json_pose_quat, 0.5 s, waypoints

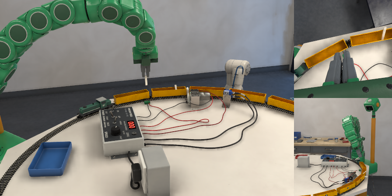R 524 515 139, -24 32 -92, 78 63 1, 7. Camera 1253 -516 599, -52 74 -41, 83 56 -3
{"arm": {"position": [0.524, 0.515, 0.139], "rotation": [0.182, -0.421, -0.884, -0.092], "gripper": 0.007}}

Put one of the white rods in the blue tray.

{"arm": {"position": [0.521, 0.322, 0.142], "rotation": [0.093, -0.441, -0.891, -0.043], "gripper": 0.000}}
